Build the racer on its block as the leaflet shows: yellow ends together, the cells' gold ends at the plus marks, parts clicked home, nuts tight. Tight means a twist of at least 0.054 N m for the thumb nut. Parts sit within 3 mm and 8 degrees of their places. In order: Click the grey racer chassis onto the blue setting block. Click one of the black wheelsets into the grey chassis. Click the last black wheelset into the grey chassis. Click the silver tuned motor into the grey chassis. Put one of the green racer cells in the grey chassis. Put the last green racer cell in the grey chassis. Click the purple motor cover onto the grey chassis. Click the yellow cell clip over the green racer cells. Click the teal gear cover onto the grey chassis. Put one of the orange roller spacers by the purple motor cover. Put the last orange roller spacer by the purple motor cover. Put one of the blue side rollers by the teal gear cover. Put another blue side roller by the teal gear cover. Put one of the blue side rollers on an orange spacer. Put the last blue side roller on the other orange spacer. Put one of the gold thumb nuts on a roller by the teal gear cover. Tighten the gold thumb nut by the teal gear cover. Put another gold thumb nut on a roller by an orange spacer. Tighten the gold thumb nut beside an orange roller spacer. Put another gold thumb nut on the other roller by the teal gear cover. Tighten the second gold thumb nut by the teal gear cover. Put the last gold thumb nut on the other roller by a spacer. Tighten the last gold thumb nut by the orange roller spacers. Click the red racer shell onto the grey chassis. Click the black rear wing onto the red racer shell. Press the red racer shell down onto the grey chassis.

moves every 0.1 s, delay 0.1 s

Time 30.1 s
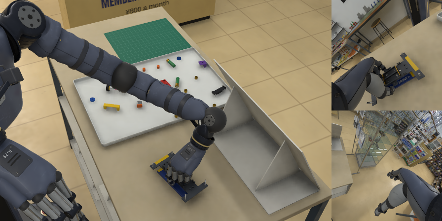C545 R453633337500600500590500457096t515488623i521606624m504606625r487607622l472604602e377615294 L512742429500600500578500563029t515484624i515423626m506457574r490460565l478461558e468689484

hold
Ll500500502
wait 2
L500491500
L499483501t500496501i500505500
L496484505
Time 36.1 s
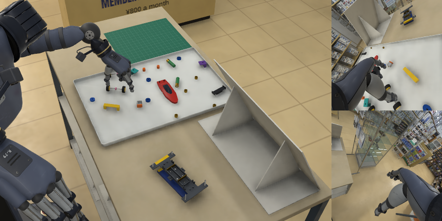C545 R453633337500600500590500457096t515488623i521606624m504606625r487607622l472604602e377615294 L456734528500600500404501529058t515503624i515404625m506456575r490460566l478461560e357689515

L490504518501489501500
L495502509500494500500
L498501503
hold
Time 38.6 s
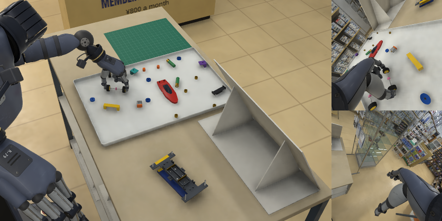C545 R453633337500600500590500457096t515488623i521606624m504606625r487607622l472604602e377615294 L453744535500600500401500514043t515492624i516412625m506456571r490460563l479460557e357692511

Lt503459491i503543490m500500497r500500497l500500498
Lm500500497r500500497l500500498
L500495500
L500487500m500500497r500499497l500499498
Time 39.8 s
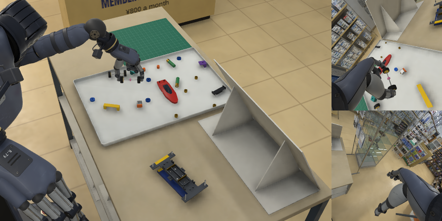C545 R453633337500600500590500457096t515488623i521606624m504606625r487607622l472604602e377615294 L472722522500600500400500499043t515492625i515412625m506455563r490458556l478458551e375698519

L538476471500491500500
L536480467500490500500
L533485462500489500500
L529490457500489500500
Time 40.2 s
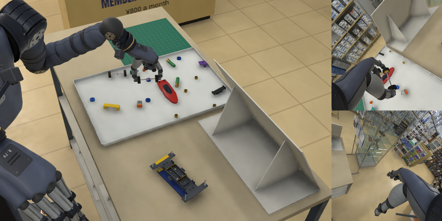C545 R453633337500600500590500457096t515488623i521606624m504606625r487607622l472604602e377615294 L488712509500600500401500484043t515492625i515412625m506455563r490457556l478458551e399703521

L524496454500489500500
L520502451500489500500
L516506450500489500500
L513509449499489500500
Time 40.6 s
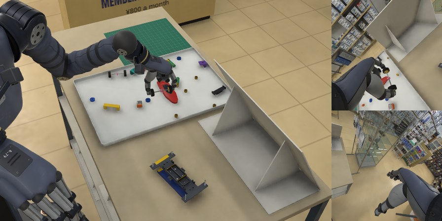C545 R453633337500600500590500457096t515488623i521606624m504606625r487607622l472604602e377615294 L497711492500600500405500470043t515492625i515412625m506455563r490457556l478458551e415706516

L510513449499489500500
L507515449500490500500
L505517450500490500500
L503518450500490500500
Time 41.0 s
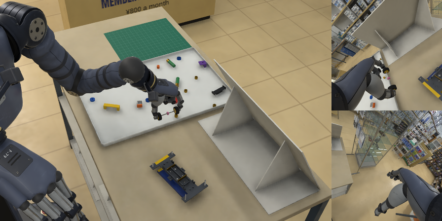C545 R453633337500600500590500457096t515488623i521606624m504606625r487607622l472604602e377615294 L502717467500600500412500453043t515492625i515412625m506455563r490457556l478458551e429712496

L501519452500491500500
L500519454500492500500
L500517461499493500500
L500513471499495500500
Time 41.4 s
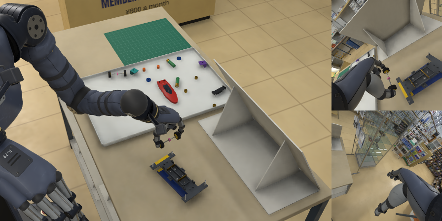C545 R453633337500600500590500457096t515488623i521606624m504606625r487607622l472604602e377615294 L503725447499600500419500441043t515492625i515412625m506455563r490457556l478458551e431715479

L499508483500497500500
L499503493
hold
L500500501
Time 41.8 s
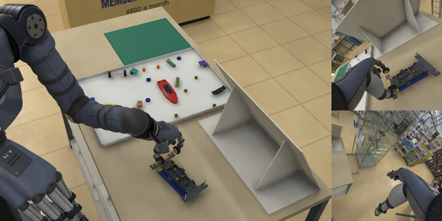C545 R453633337500600500590500457096t515488623i521606624m504606625r487607622l472604602e377615294 L503728440499600500422500438043t515492625i515412625m506455563r490457556l478458551e431715475

hold
hold
L499509500
L498517499500499500500
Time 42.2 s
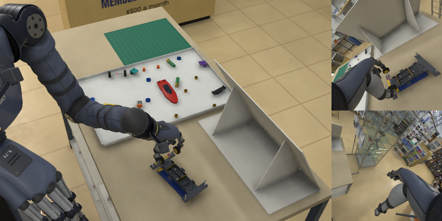C545 R453633337500600500590500457096t515488623i521606624m504606625r487607622l472604602e377615294 L503729440500600500422500438043t515492625i515412625m506455563r490457556l478458551e430715476

L498520499e493502505
L499518500
L500514500t502459491
L500510500
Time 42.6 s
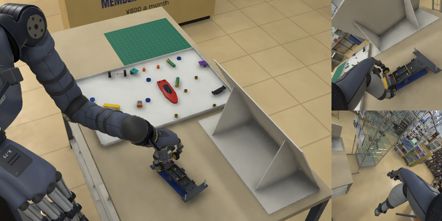C545 R453633337500600500590500457096t515488623i521606624m504606625r487607622l472604602e377615294 L502737440499600500422500437043t515492625i515412625m506455563r490457556l478458551e428716477

L500507500
L499506500
L500504500
hold
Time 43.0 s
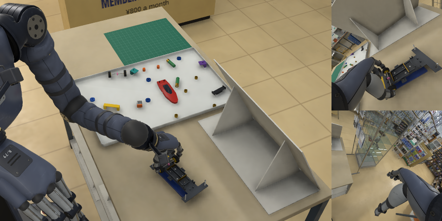C545 R453633337500600500590500457096t515488623i521606624m504606625r487607622l472604602e377615294 L502740440499600500422500437043t514492625i515412625m506455563r490457556l478458551e427716477

hold
hold
L500504500
L500506500
L500509501500500500500
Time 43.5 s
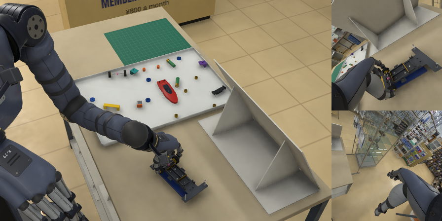C545 R453633337500600500590500457096t515488623i521606624m504606625r487607622l472604602e377615294 L502740440500600500422500437043t513492624i515412625m506455563r490457556l478458551e427716477

L500511501
L499511501
hold
hold
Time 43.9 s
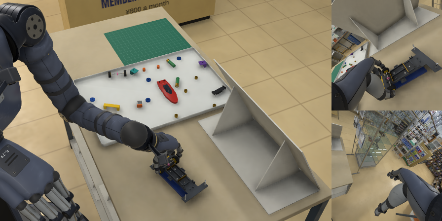C545 R452633337500600500590500457096t515488623i521606624m504606625r487607622l472604602e377615294 L502740440501600499422500437044t513493624i515413625m506455563r490457556l478458551e426716477

L499507501
L499503501t503468495i503532495
L500502500t501489500i501511500
Lt500501500i500499500
Lt500502500i500498500
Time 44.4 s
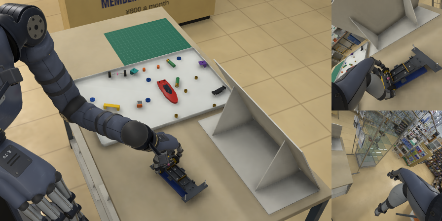C545 R453633337500600500590500457096t515488623i521606624m504606625r487607622l472604602e377615294 L502740440500600500422500437045t513494624i515412625m506455563r490457556l478458551e427717477

Lt500503500i500497500
Lt500503500i500497500
Lt501505500i500495500m500501505r500502504l500501504
Lt501503500i500498500m500501506r500501503l500501503
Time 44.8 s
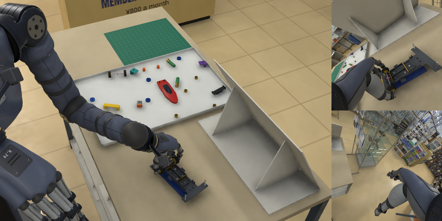C545 R453633337500600500590500457096t515488623i521606624m504606625r487607622l472604602e377615294 L502741440500600500422500437051t513498624i515408625m506455563r490457556l478458551e426717477

Lt501501500m500500506r500502507l501502505
Lm500500506r500501504l500500503
Li500501500m500500505r500500504l500499503
Lm500500504r500500502l500500503
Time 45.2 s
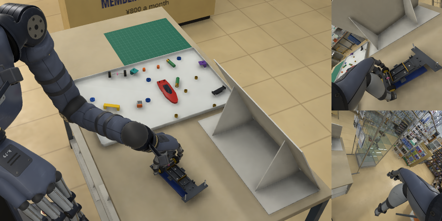C545 R453633337500600500590500457096t515488623i521606624m504606625r487607622l472604602e377615294 L502741440500600500422500437053t515499624i515407625m506456570r490459562l478460556e426717477

Lm500500502r500500502
L500498500
L500490500r500500502
L500481502r500501501
